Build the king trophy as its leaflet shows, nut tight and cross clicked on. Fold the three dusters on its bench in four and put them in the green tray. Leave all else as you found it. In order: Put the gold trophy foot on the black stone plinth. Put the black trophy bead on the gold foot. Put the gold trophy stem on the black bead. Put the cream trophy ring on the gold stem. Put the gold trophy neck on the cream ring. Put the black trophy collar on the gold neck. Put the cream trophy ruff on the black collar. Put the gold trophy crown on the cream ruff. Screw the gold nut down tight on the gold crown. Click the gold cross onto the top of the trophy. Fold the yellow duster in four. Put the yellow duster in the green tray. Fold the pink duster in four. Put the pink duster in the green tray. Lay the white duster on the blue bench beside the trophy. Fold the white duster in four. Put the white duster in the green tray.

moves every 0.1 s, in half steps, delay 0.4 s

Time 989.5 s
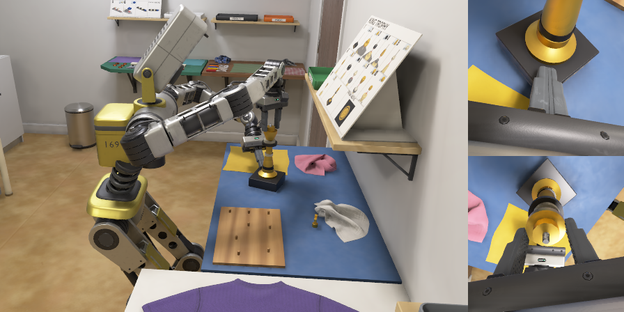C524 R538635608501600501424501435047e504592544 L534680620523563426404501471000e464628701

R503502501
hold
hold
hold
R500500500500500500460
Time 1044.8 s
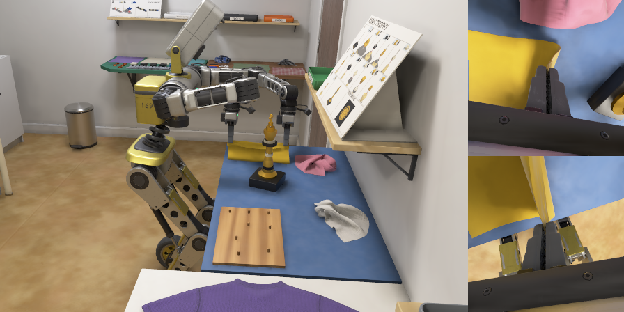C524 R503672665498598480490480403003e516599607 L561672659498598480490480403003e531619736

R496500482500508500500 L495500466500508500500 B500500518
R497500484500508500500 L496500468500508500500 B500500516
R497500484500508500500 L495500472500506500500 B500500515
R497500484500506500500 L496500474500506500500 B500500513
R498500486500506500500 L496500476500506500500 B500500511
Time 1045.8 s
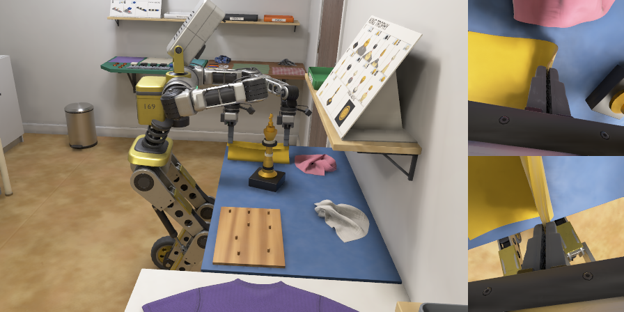C524 R503672664498598480488480403003e522599607 L560672657497598480489480403003e525619730

R501500496500502500500 L499500492
hold
L499500498
hold
hold
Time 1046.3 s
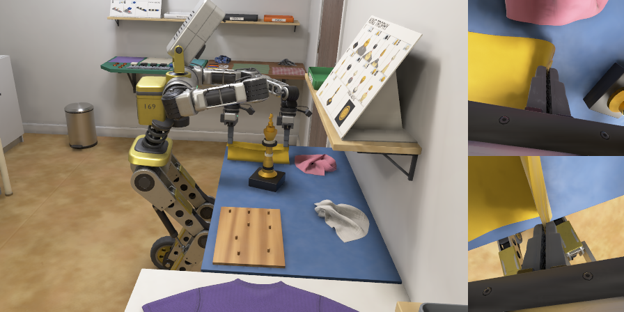C524 R502672662497598480487480403003e522599607 L560672655497598480487480403003e524619728

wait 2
R500502500e501498502 L500502500e500498500
Re503494503 Le500494500
Re506490504 Le500490500
Re506488506 Le500486500
Re506486506 Le499484498
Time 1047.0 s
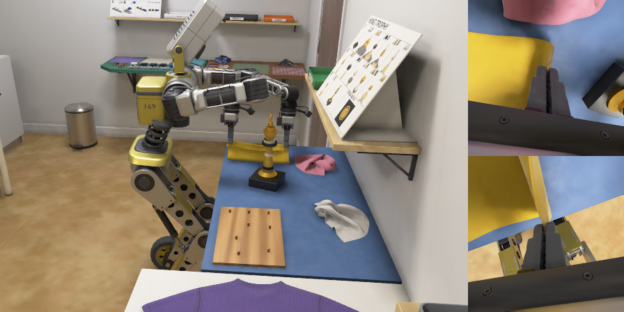C524 R502672662497598480487480403003e522599607 L560672655497598480487480403003e524619727

Re504484507 Le499482498
Re504486507 Le499482498
Re504486507 Le497484499
Re504486507 Le497484499
R500500500e504488505 L500500500e497486499
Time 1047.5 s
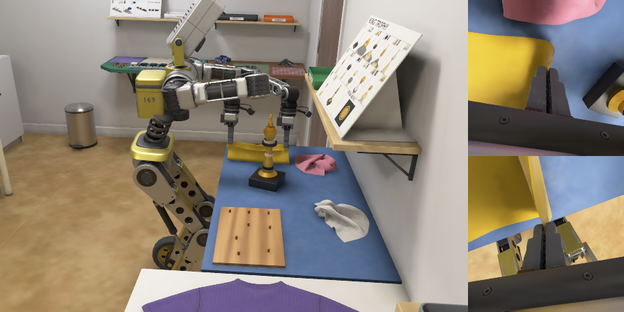C524 R502673662497598480486480403003e524595608 L560672655497598480487480403003e524615727

R500498500e503490503 L500498500e497488499
hold
hold
hold
hold
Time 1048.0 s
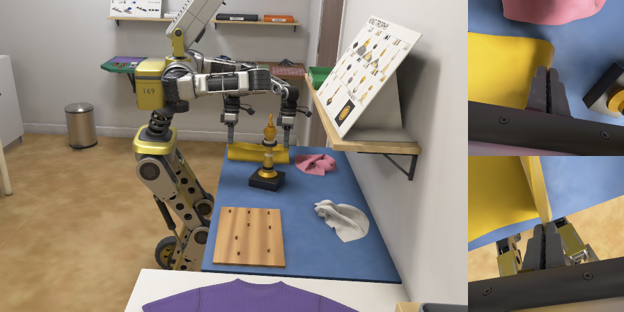C524 R502672662497598480487480403003e525592610 L560672655497598480487480403003e524611727

hold
L500500500
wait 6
R501500508496500501500 L501500508496500501500
R504500518492500501500 L502500518492500501500
R505498530488500502500 L505500530488500502500
R505500534486500502500 L507502534486502502500
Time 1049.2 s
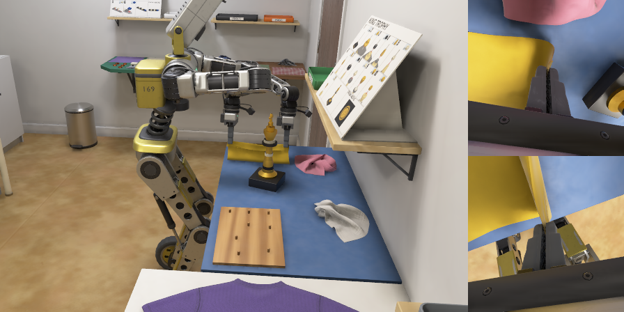C524 R502672662497598480487480403003e525592610 L560672655497598480487480403003e524611726

R504504537486500502500 L505504536484502503500
R504508537486500502500 L505508536484500501500
R505512536485500501500 L505512536484500501500
R504516532484500501500 L505516534484500503500
R504520530484500503500 L504520532484500503500
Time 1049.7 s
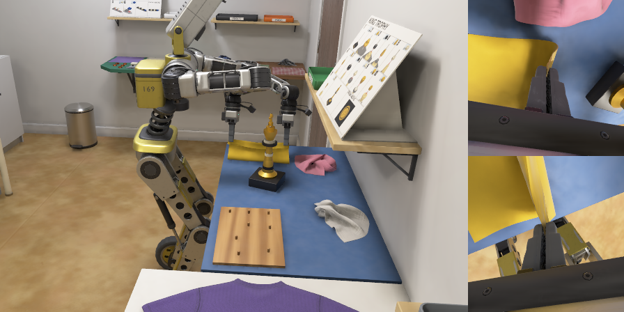C524 R504673670495595469487469406003e526593623 L561673662495595469487469406003e523614738

R504522530484500503500 L503522528484500503500
R505524528484500501500 L504524526484500501500
R504526524485500501500 L504528524484500501500
R504526518485500501500 L502528520486500502500
R502526514488500502500 L502526514488500502500
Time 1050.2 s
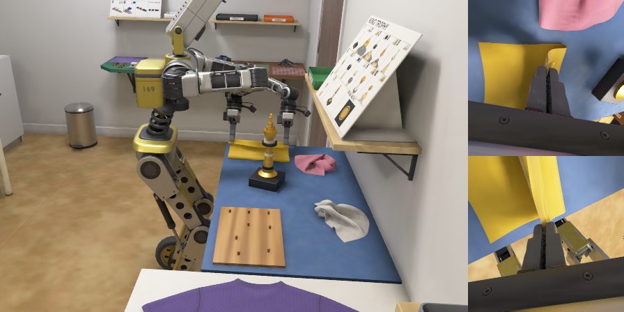C524 R505677679493589455488455412003e524599640 L562677671493589455488455412003e519620750

R501520510492500501500 L503518510490500501500
R500514506494500500500 L501514508494498502500
R501508504 L499508504496500501500
hold
L500500500500500500500
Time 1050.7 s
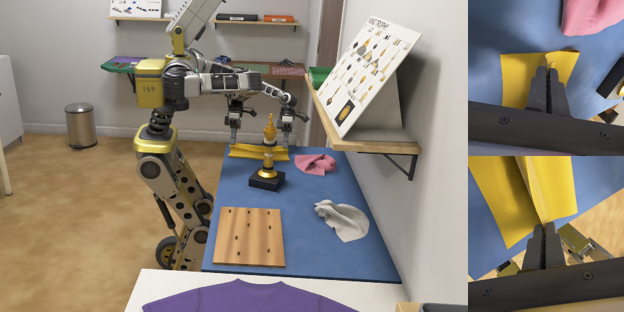C524 R506684684492583445488444418003e520606651 L563684676492583444488444418003e516627755

hold
hold
R501504502 L501504502
R499508504500500500524 L501508504500500500524
R499506504
